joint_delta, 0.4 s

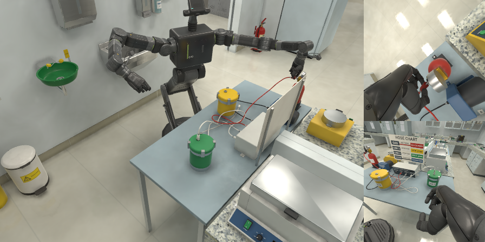R joints 0 113 -7 78 -19 71 147, 397 -473 311, -18 49 -85, 94 34 0, 15, tips 18 26 107, 17 68 108, 6 44 75, -10 40 66, -21 39 59. L joints 86 52 -54 46 69 -112 101, 533 497 214, 16 -63 -76, 32 -70 64, 2, tips 16 -35 106, 18 -58 109, 7 -45 63, -10 -44 55, -22 -42 51. Torso joints 280. Base. Camera 1627 -799 1126, -70 31 -64, 40 91 0

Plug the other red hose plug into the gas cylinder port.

R501500499500500500500501t500500500i500500500m500500500r500500500l501500500 L473539516581521496512498t504481487i505521484m500500499r500500500l500500500 B500500500
